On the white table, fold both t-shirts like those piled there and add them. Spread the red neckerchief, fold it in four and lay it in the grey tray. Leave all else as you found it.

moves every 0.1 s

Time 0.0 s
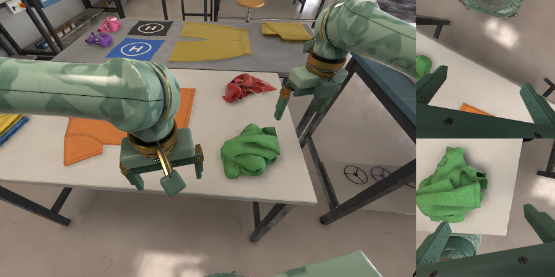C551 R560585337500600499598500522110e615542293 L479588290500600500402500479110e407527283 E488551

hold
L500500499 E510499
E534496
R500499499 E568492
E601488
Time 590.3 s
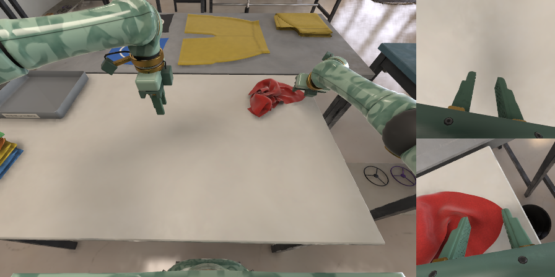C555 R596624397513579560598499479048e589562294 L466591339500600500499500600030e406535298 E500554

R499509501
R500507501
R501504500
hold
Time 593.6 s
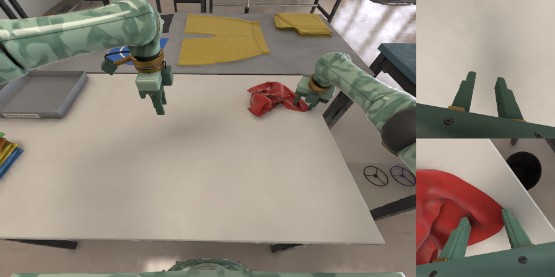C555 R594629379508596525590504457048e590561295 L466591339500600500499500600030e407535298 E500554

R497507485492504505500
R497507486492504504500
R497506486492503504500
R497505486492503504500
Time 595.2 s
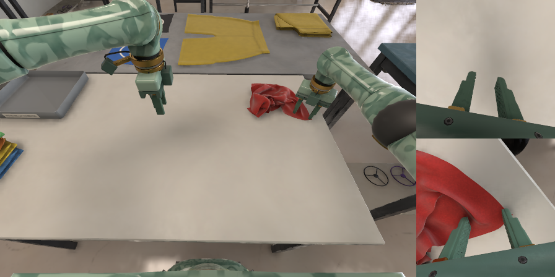C555 R591629368500600501585500447048e585560297 L466591339500600500499500600030e406535298 E500554

hold
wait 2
R500503499
hold
R500504499
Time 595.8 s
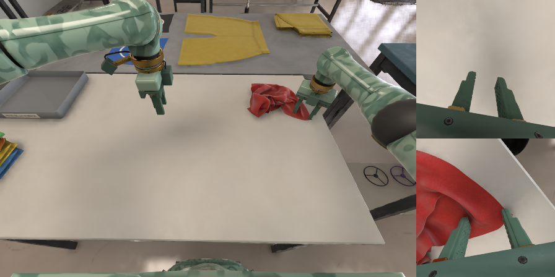C555 R591629368500600501585500447048e585560297 L466591339500600500499500600030e407535298 E500554

hold
R500503499500500500493
hold
R499504499500500501500
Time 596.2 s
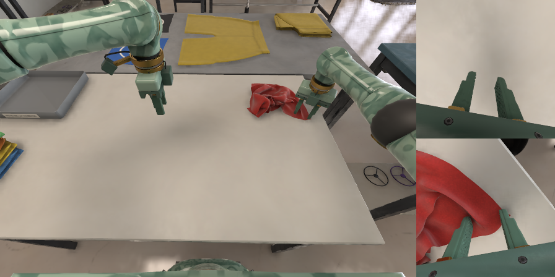C555 R591630368500600500585500447041e585560297 L466591339500600500499500600030e406535298 E500554

hold
R500503499500500501495
hold
hold
hold
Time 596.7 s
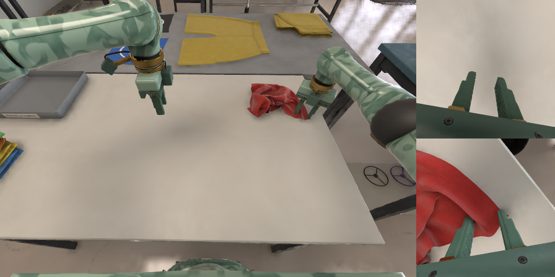C555 R591629368500600500585500447036e584559297 L466591339500600500499500600030e407535298 E500554

R500504500
hold
hold
R499503499
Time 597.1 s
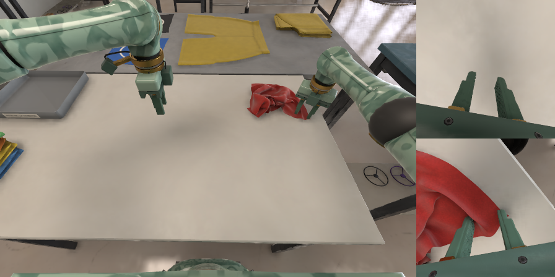C555 R591630368500600500585500447036e584559298 L466591339500600500499500600030e407535298 E500554

hold
hold
R500504500
hold
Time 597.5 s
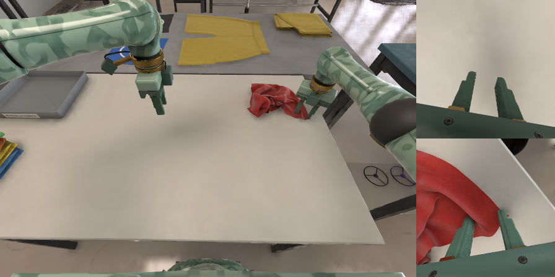C555 R591630368500600500585500447036e584559298 L466591339500600500499500600030e407535298 E500554

hold
hold
R499503499
hold
hold
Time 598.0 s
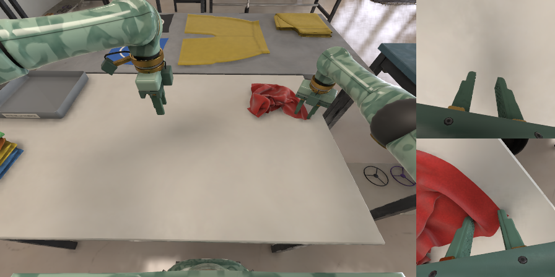C555 R591629368500600500585500447036e584559297 L466591339500600500499500600030e406535298 E500554

R500504500
hold
hold
R500503500
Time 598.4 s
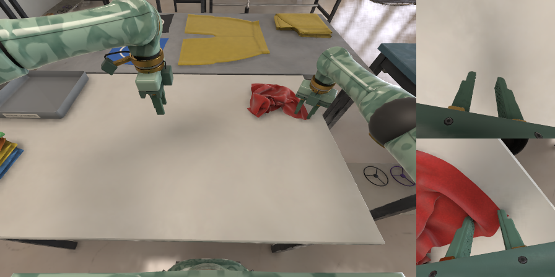C555 R591630368500600500585500447036e584559298 L466591339500600500499500600030e407535298 E500554

hold
hold
hold
R500504499
hold
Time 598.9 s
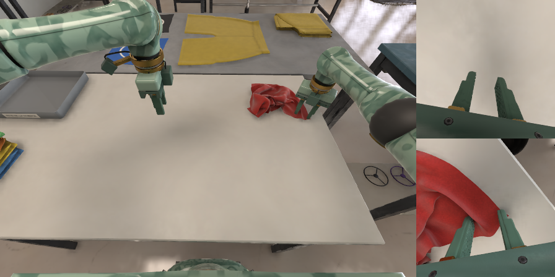C555 R591630368500600500585500447036e584559298 L466591339500600500499500600030e407535298 E500554

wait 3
R500503500
hold
hold
R500504499
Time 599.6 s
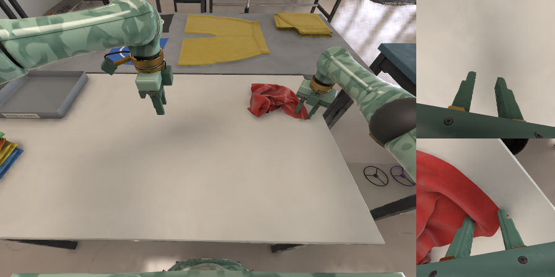C555 R591630368500600500585500447036e584559298 L466591339500600500499500600030e407535298 E500554

hold
hold
hold
R500503499
hold
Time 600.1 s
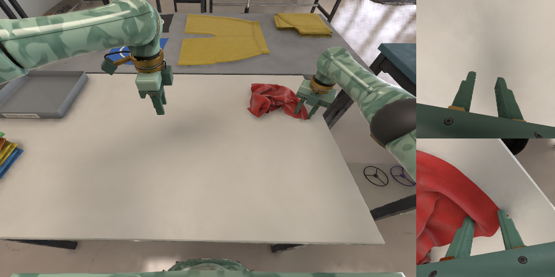C555 R591629368500600500585500447036e584559297 L466591339500600500499500600030e407535298 E500554

hold
R500504499
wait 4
R500503500
hold
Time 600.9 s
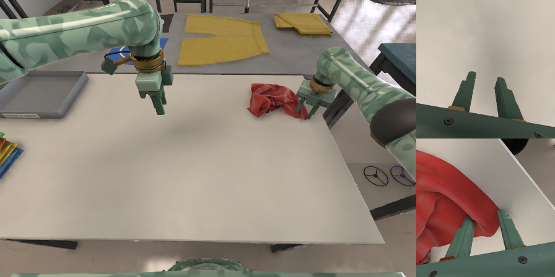C555 R591630368500600500585500447036e584559298 L466591339500600500499500600030e407535298 E500554

hold
R499504499
hold
R500503499
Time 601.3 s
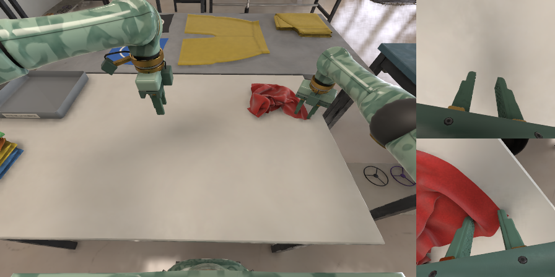C555 R591630368500600500585500447036e584559297 L466591339500600500499500600030e406535298 E500554

R500503499500500500493
hold
R499504500
hold
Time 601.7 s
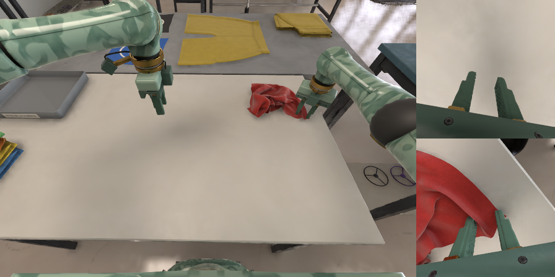C555 R591630368500600500585500447030e584559298 L466591339500600500499500600030e406535298 E500554

R499504500500500501494
R499503500
R499503499501500501494
hold
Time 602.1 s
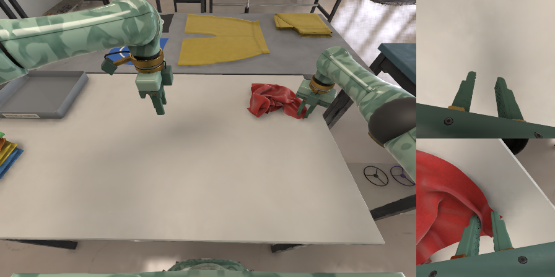C555 R591630368500600500585500447018e584559297 L466591339500600500499500600030e407535298 E500554

R500504499500500500494
hold
R500504499500500500496
R500503499
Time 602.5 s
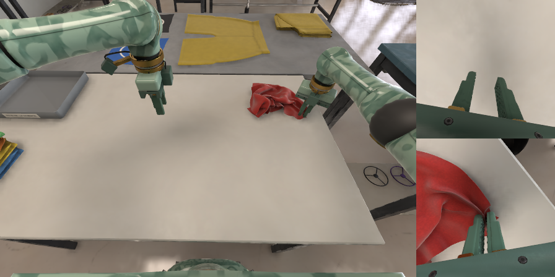C555 R591630368500600500585500447006e585560297 L466591339500600500499500600030e407535298 E500554

R500503499500500501495
R500504499
hold
hold
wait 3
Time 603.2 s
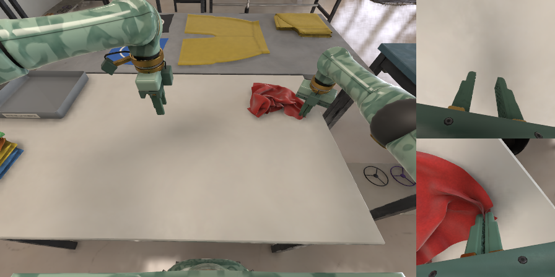C555 R591630368499600501585501447002e585560297 L466591339500600500499500600030e407535298 E500554

R498491499501498500500
R496481497502495499500
R496474496503494499500
R495472495502494500500
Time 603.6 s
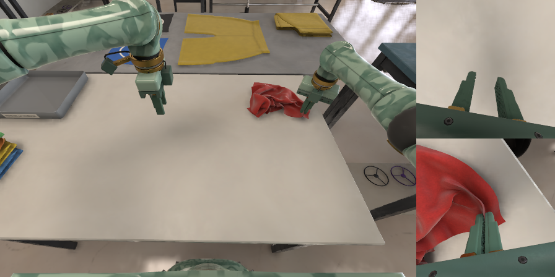C555 R589623367501600503587501452002e592560293 L466591339500600500499500600030e406535298 E500554

R494471496502493500500
R493470497503493500500
R493471496503493500500
R493470496503493500500
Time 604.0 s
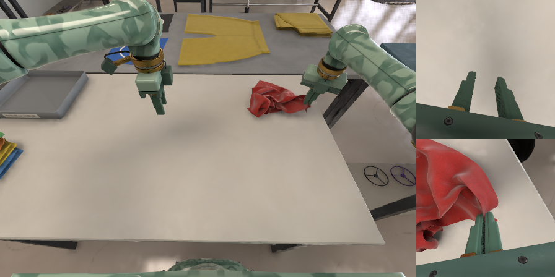C555 R587613366500600507591503459002e599557290 L466591339500600500499500600030e406535298 E500554

R492471497503492499500
R491471498503491498500
R491471497504490497500
R491472497505489497500
